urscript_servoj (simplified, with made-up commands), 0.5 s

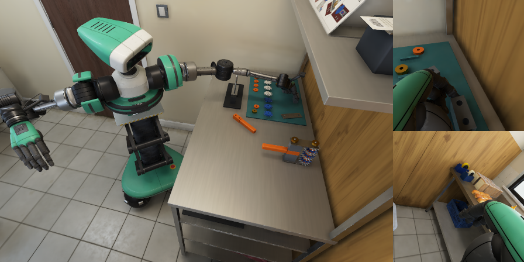R joints 144 111 -92 130 -83 72 -172, 416 -366 252, 30 9 -95, 92 25 31, 96, tips 15 -12 123, 21 106 124, 4 106 125, -13 107 122, -28 104 102. L joints 51 84 -41 38 43 -59 123, 321 938 50, 39 47 -79, 79 -62 2, 31, tips 15 -15 124, 15 -78 125, 6 -44 69, -10 -40 61, -21 -40 55. Torso joints 166. Base. Camera 1024 -70 815, -64 29 -71, 42 91 -1
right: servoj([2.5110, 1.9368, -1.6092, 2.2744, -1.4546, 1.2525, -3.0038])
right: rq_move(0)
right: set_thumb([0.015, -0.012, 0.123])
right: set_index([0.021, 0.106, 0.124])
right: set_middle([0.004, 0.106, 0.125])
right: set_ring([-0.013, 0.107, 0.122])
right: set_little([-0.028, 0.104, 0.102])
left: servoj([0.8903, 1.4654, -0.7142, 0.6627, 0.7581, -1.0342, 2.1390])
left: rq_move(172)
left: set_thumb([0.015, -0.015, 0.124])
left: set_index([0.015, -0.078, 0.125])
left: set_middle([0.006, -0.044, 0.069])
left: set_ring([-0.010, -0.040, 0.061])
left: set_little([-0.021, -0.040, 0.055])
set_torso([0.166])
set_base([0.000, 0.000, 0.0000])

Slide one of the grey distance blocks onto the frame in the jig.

right: servoj([2.5112, 1.9383, -1.6093, 2.2743, -1.4540, 1.2525, -3.0054])
left: servoj([0.9167, 1.4863, -0.6957, 0.6850, 0.7471, -1.0701, 2.1128])
left: rq_move(210)
left: set_thumb([0.016, -0.033, 0.121])
left: set_index([0.016, -0.060, 0.122])
left: set_middle([0.006, -0.044, 0.063])
left: set_ring([-0.010, -0.041, 0.057])
left: set_little([-0.021, -0.041, 0.051])
set_base([0.000, 0.000, -0.0002])
